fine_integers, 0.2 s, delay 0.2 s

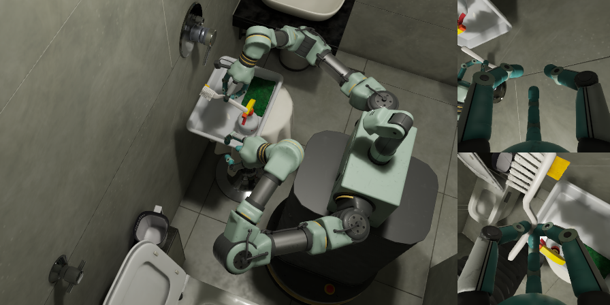R 541 -106 1015, 24 45 -86, 2 -89 -45, 2, tips 0 -14 146, 5 4 144, -6 4 143. L 436 137 1135, 69 -20 -70, 4 97 -24, 35, tips 0 26 147, 22 -13 146, -22 -13 146. Camera 247 737 2377, 14 -42 -90, -93 -36 2
54072,-10553,101531,-26499,448,-3304,211,0,-1377,14560,478,366,14407,-618,403,14279,43609,13718,113462,-687,23665,-3040,3506,0,2582,14663,2196,-1298,14611,-2189,-1263,14620

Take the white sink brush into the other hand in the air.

50940,-4924,105454,-24784,4671,-3243,1626,0,1158,12939,-1423,-1735,12406,778,-1100,13080,41378,8077,112932,-1183,22998,-583,3538,0,2605,14669,2235,-1333,14625,-2238,-1256,14626
